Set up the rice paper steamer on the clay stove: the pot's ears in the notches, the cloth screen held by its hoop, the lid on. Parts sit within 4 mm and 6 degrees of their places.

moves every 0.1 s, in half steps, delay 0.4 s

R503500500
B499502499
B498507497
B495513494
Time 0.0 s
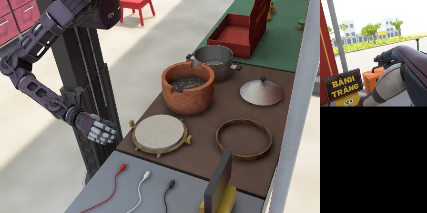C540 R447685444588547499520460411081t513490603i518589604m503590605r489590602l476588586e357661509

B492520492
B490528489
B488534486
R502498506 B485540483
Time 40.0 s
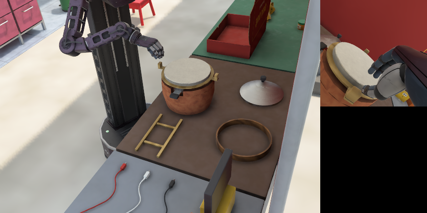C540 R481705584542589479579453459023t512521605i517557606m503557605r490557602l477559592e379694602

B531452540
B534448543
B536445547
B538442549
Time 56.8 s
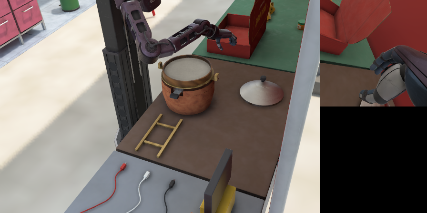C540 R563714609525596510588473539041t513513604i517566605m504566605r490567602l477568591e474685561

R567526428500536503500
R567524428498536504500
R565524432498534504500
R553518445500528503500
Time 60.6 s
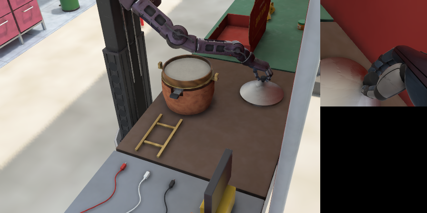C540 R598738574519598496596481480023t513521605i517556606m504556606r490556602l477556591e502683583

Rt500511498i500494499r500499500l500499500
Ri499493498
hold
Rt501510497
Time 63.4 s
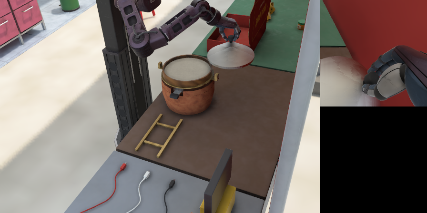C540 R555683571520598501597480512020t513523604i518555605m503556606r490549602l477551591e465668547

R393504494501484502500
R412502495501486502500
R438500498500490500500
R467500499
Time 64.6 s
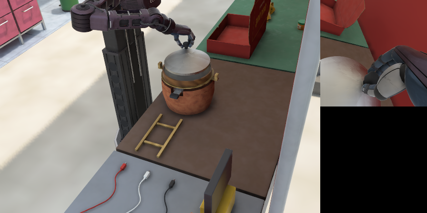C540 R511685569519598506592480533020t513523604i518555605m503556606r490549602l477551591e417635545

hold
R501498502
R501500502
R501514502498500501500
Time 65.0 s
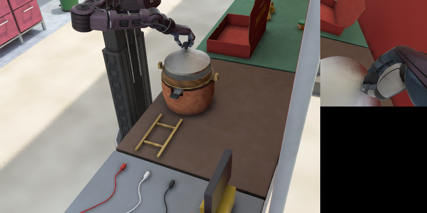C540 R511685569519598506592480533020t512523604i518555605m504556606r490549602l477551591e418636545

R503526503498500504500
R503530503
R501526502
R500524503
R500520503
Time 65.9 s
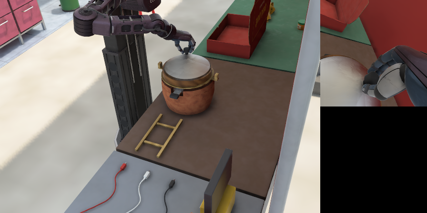C540 R511692569517598506593482533020t512523604i518555605m504556606r490549602l477551591e419640545

R501500502t501507499i500496499m500497499
Rt501500500i500499500m500499500
Rt500498500i500502500m500502500r500502500l500502500
Rt500496500i500505500m500505500r500505500l500505500
Rt500493500i500509500m500509500r500512500l499513500
Ri500507500m500507500r500510500l499512500
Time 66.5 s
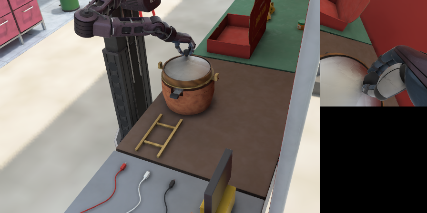C540 R511694569517598506593482533020t512523604i518555605m504556606r490549602l477551591e419641545

Ri500504500m500503500r500509500l500509500
Rt500499500
Rr500503500l501501500
hold
hold
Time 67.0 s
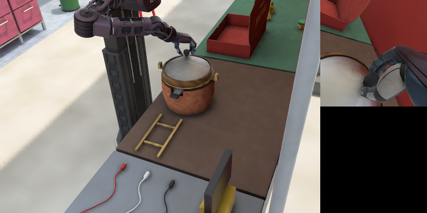C540 R511694569517598506593482533035t513516605i518563606m504564606r490559602l476562592e419641545

hold
R503480503t500489500i500511500m500511500r500511500l500510500
R500458503t500477499i500522499m500520500r500523500l500518497
R496446501t500476498i500523498m500522500r500522500l500518495
R486444499m500516499r500515499
R468444490r500506499l500506496e466424521
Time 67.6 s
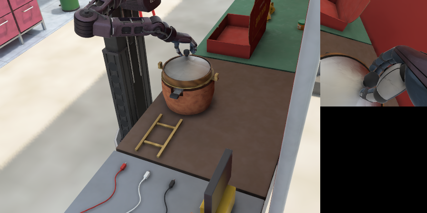C540 R511694569517598506593482533036t513515605i518564606m504564606r490564602l477565592e419641545

R450444484r500503500
R439446481t500499500
R437450478m500501500
R449460483
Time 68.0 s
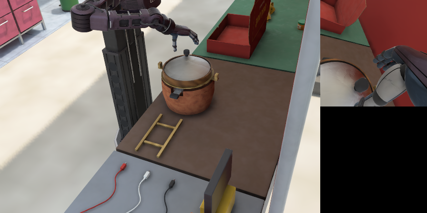C540 R509684568517598506593482533081t512492603i518588604m504586606r490587602l476585588e417634545

R464472488
R481484493
hold
hold
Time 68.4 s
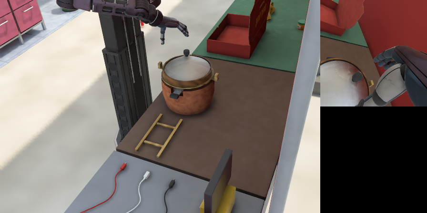C540 R497672564517598505593482533081t512489603i518589604m504589605r489590602l477585587e406616555

hold
hold
hold
R504502502
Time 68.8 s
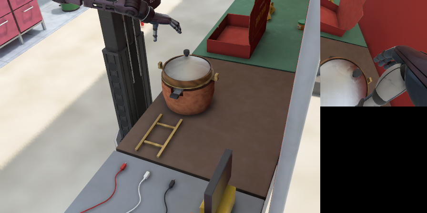C540 R492668562517598506593482533081t512489603i518589604m504590605r489590602l477585587e400614560

hold
hold
R501500502
hold
hold
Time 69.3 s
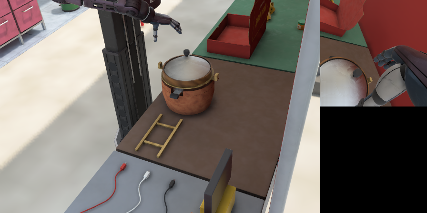C540 R492669562517598506593482533081t512489603i518589604m504590605r489590602l477586587e401614560

hold
hold
hold
hold
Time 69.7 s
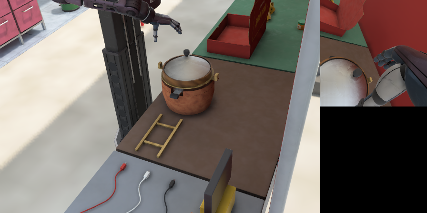C540 R492669562517598506593482533081t512489603i518589604m504590605r489590602l477586587e401614560

hold
hold
hold
hold
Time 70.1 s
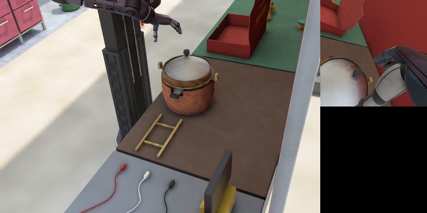C540 R492669562517598506593482533081t512489603i518589604m504590605r489590602l477586587e401614560

done
